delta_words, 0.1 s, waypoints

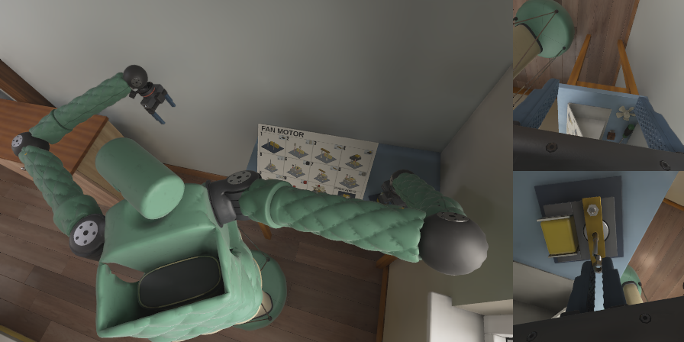R 385 1184 447, 0 100 0, 30 0 -95, 10. L -542 913 826, 19 98 -7, 36 0 93, 90. Base. Camera 1296, -13 87 48, 99 15 0

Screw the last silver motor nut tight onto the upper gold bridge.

R down 2 near 1 tipaway 0 close 3 L right 0 tipaway 0 B500500500
